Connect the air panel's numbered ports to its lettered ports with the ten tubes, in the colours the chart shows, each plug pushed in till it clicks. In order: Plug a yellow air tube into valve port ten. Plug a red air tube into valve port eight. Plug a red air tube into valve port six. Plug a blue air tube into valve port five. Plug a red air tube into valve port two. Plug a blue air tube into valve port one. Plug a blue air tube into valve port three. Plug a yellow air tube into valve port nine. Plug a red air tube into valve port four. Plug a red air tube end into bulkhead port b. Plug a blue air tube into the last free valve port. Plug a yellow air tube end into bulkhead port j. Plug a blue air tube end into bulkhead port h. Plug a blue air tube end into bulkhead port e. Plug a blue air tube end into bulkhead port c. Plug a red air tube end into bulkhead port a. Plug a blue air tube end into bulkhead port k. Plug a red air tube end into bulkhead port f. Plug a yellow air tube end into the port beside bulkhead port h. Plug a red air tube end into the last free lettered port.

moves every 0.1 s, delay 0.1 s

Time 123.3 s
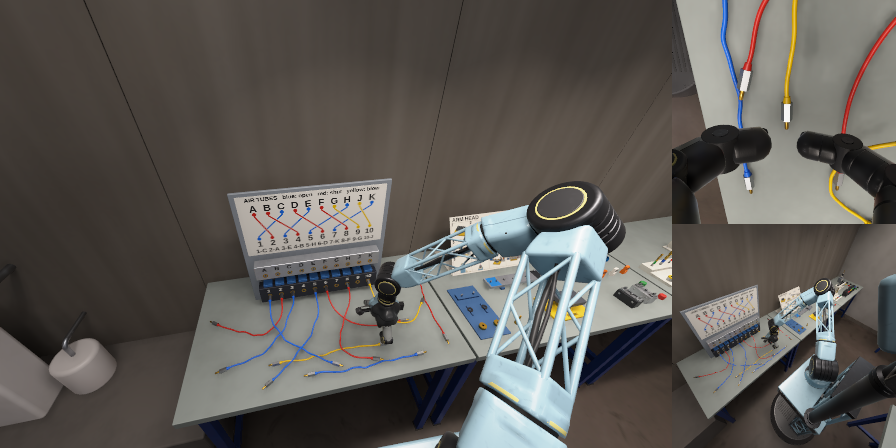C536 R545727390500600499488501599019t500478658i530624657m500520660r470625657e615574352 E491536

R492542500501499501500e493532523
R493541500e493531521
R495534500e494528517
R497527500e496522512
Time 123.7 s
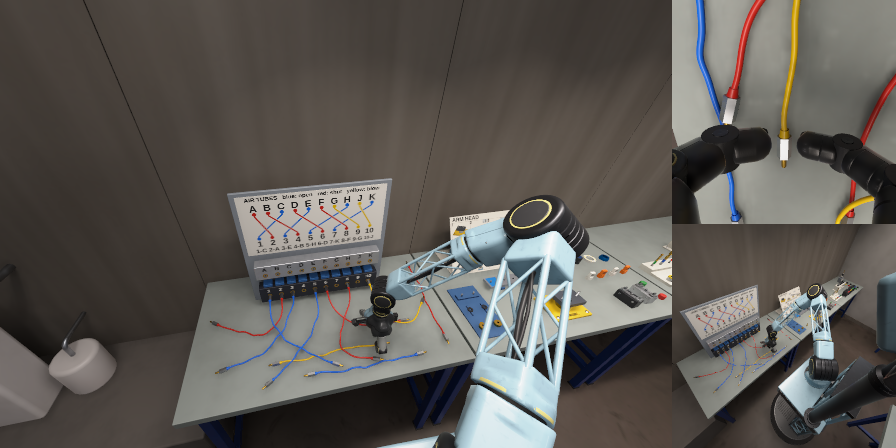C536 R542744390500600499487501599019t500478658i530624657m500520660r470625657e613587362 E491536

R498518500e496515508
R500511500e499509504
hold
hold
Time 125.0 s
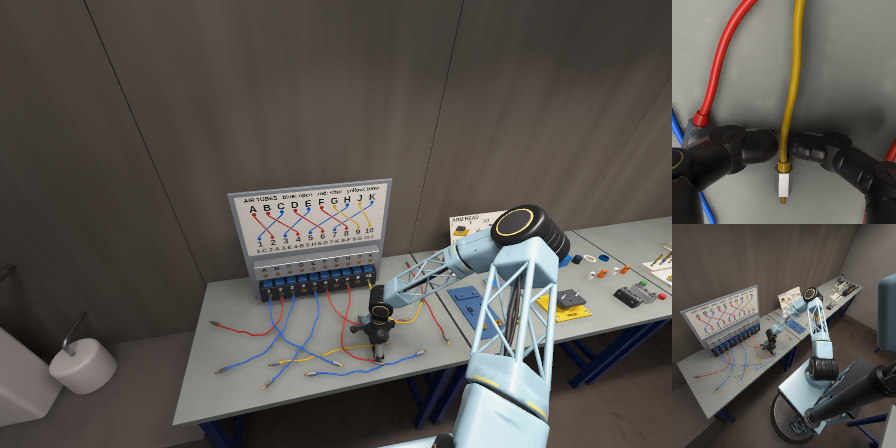C536 R541752390500600500487500599005t500484657i530624657m500512659r470625657e612594366 E491536

Rt500503501m500496501
Rt500504500m500495500
Rt500505500m500495500
Rt500502498m500495497r500499501
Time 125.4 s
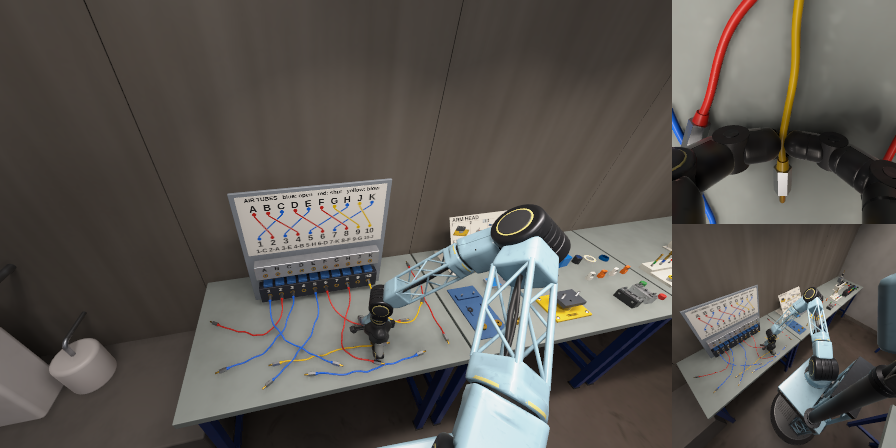C536 R541752391500600500487500599002t500486658i530624657m500510661r470625657e611594366 E491536

Rt500509495i500495504m500485491r500495504
Rt500515490i500493506m500476483r500493506
Rt500517489i500493506m500474481r500493506
Rt500516490i500492506m500476483r500492506
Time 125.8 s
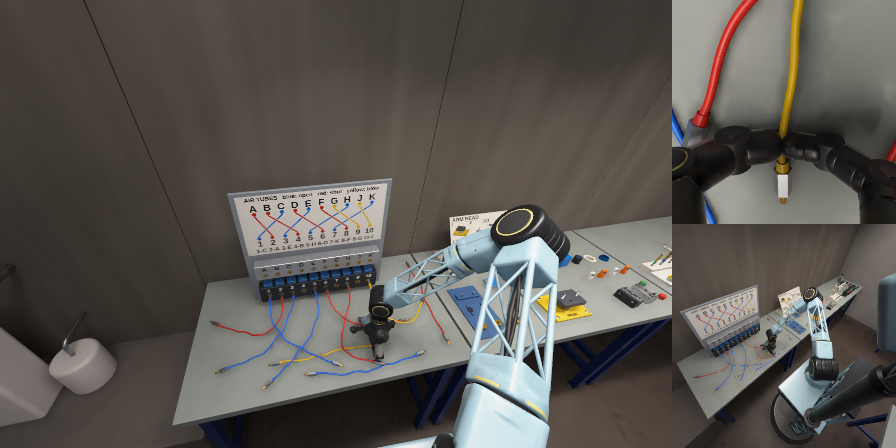C536 R541752390500600500487500599000t500488657i530620661m500507658r470621660e612594366 E491536

Ri500492506r500492506
Ri500492506r500492506
Ri500492506m500476484r500492506
Rm500476483
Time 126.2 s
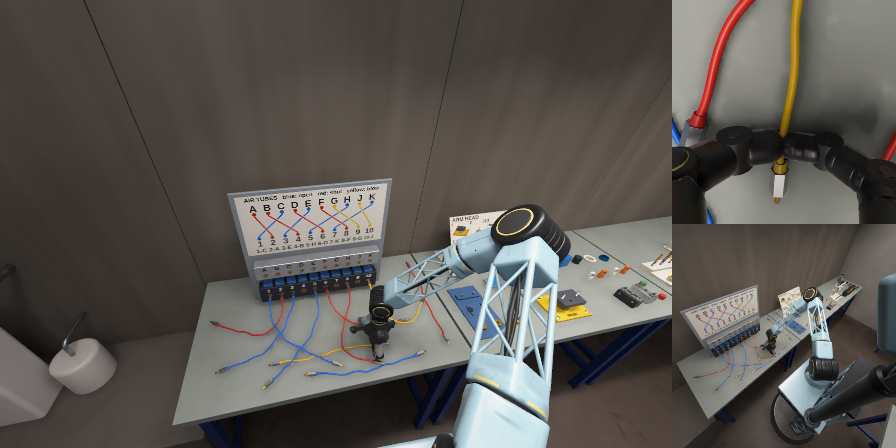C536 R541752391499600502487498599000t500488657i530617664m500506658r470617663e612594365 E491536

Ri500492506r500492506
Rt500516490
R501500498i500492505r500492506
R501498498i500492505
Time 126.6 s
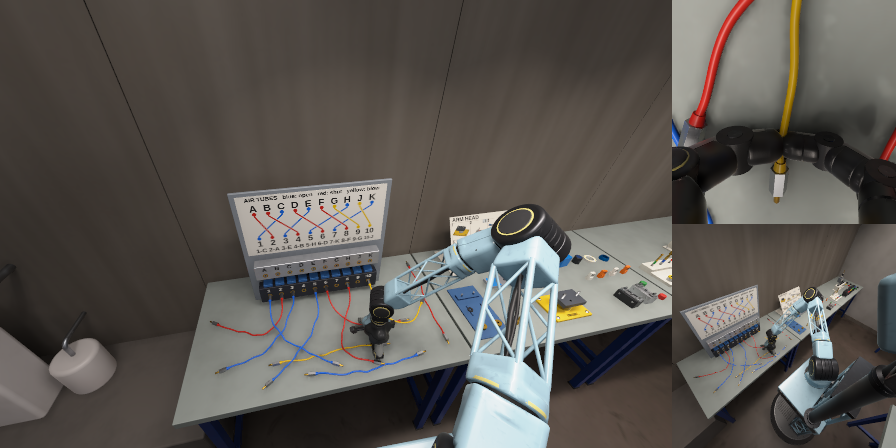C536 R541752391499600502486498599000t500488657i530615665m500506659r470615665e612594365 E491536

R500494499i500492505r500492505
R500489499i500492505m500475483r500495503
R500485499i500492505r500497502
R501482499i500493504r500495503e502488493
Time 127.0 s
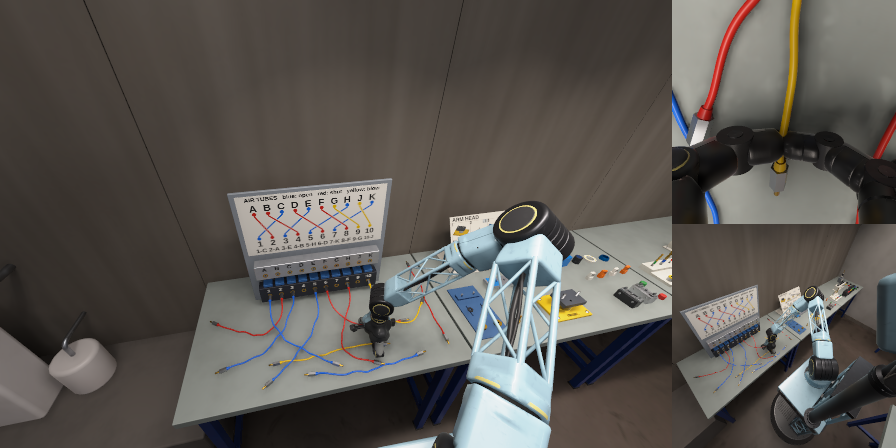C536 R541748390499600501487499599000t500489657i530606671m500507659r470607670e611591364 E491536

R501484500i500495503m500475482e503489493
R500487500r500497502e502492495
R499493500i500498501r500498501
hold
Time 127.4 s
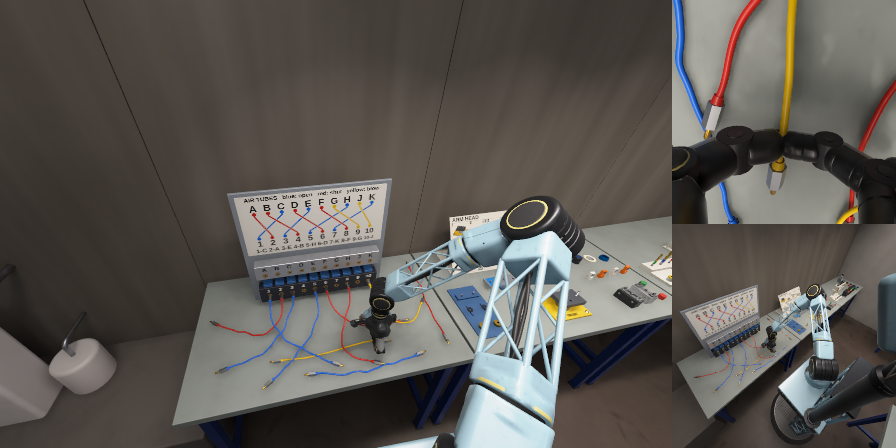C536 R541742390500600500487500599000t500488657i530600675m500506659r470604673e612587362 E491536

Rr500499500
Ri500499500r500499500
Rr500498501
Ri500498500r500496502
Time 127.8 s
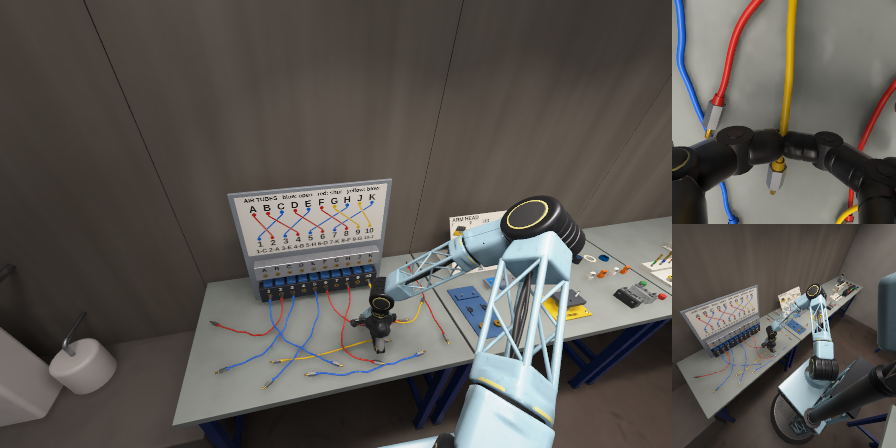C536 R541742390500600500487500599000t500488657i530598675m500506659r470602673e612586361 E491536

Ri500497501r500496502
R500496501500499500500
R500490502500497500500r500498501
R499484506501492499500r500498501
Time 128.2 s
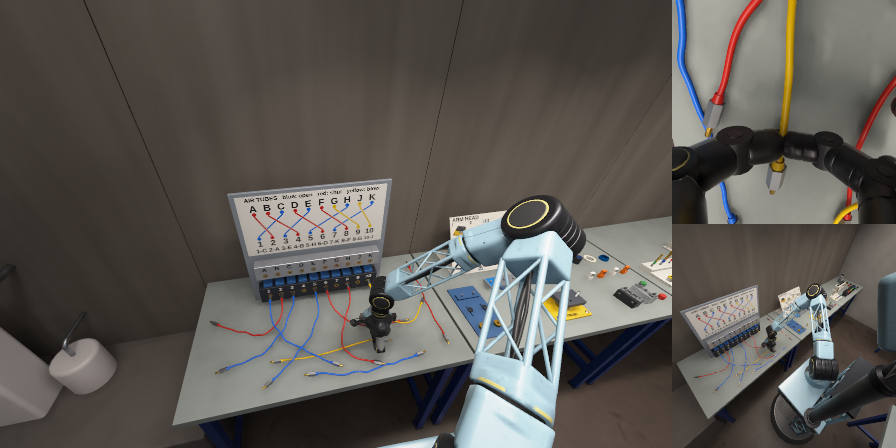C536 R541741391500600500485500599000t500488657i530595676m500506659r470598675e612586361 E491536

R498479513503482499500e499487493
R498479520505473500500e502489492
R498482524505468500500e505493493
R498486526505466501500r500499500e506498495
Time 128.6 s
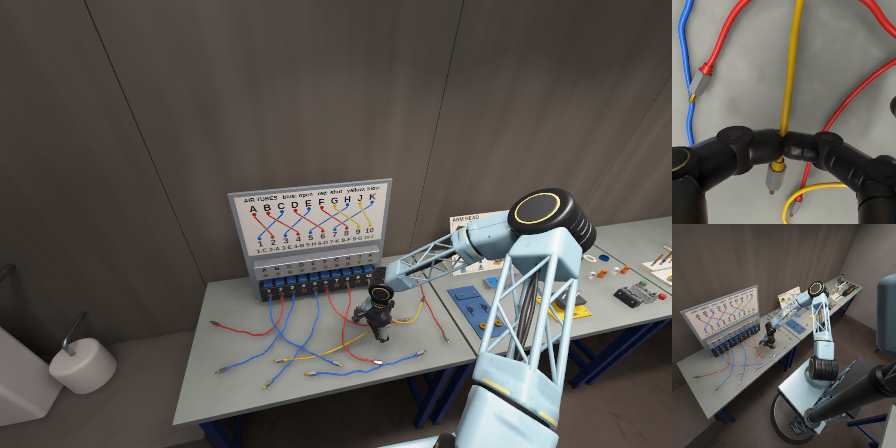C536 R541733397499600505456495590000t500488657i530595676m500506659r470596676e612580358 E491536

R497489526505466501500e509503495
R497492525506466502500r500499500e512507495
R498495523505468503500r500499500e515512496
R497497522504470503500e516516497
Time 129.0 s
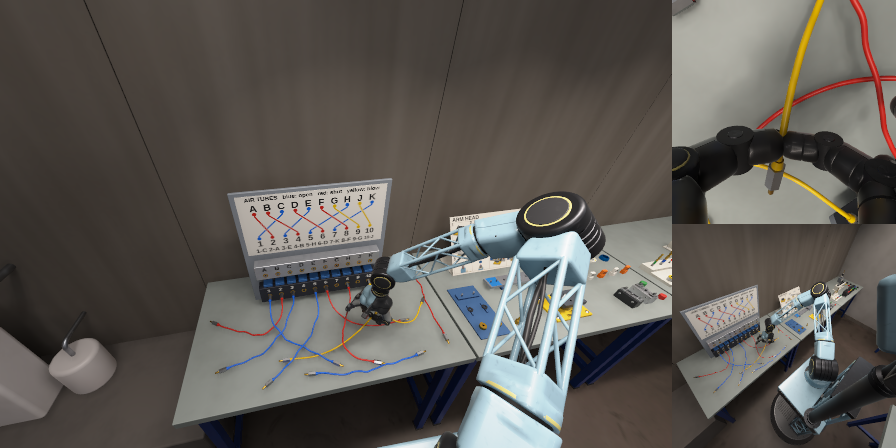C536 R539728408493599510418488557000t500488657i530595676m500506659r470595676e616581356 E491536

R497499521504471503500e517521498
R497501521503472504500
R497503522503473504500
R496505524502474504500e514535503
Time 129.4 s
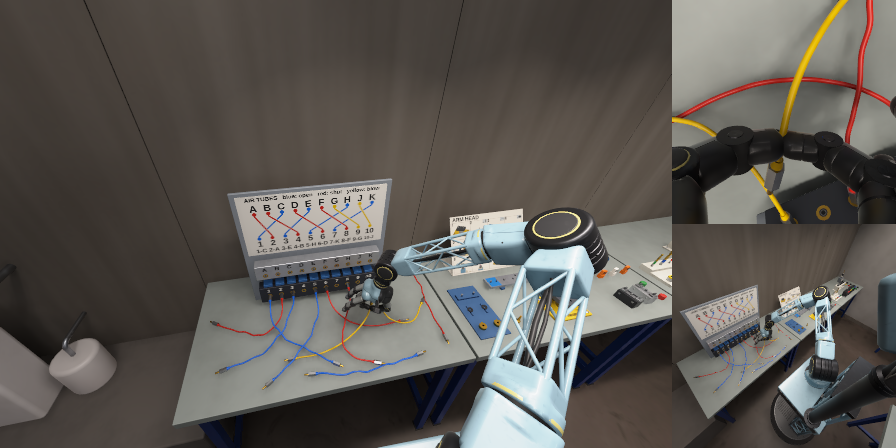C536 R537729418483598509403482517000t500489657i530595676m500506659r470594676e623590356 E491536

R495507527502474504500e511540506
R494511533501478504500e504543511
R493514536501483503500e496541515
R493513529501490501500
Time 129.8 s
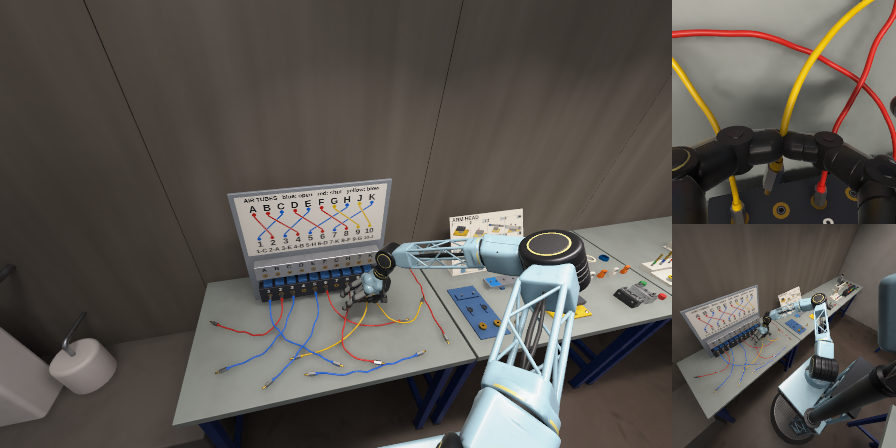C536 R535732430475597503405476482000t500489657i530595676m500506659r470594676e627607359 E491536

R496508518501496500500
R499503508501499500500
hold
hold
